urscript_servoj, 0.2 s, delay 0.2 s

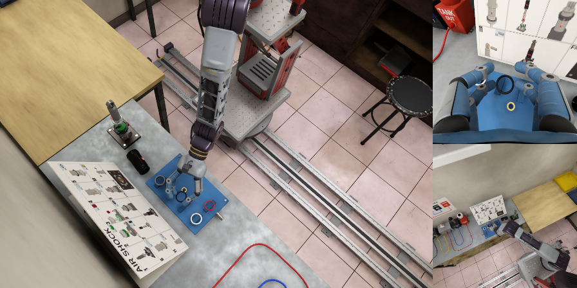R joints -32 72 94 16 -41 86, 757 353 890, 76 26 -59, 32 -95 0, 34, tips 19 -25 147, 18 25 147, -18 25 146, -18 -25 147. Torso joints 627. Base. Camera 917 601 1907, -34 -27 -90, -70 71 6
servoj([-0.5604, 1.2649, 1.6465, 0.2831, -0.7108, 1.4930])
rq_move(187)
set_thumb([0.019, -0.025, 0.147])
set_index([0.018, 0.025, 0.147])
set_middle([-0.018, 0.025, 0.146])
set_ring([-0.018, -0.025, 0.147])
set_torso([0.627])
set_base([0.000, 0.000, 0.0000])

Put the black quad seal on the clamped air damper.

servoj([-0.4597, 1.1191, 1.8597, 0.2549, -0.7757, 1.5231])
set_thumb([0.019, -0.024, 0.146])
set_index([0.018, 0.024, 0.147])
set_ring([-0.018, -0.024, 0.147])
set_base([0.000, 0.000, 0.0001])
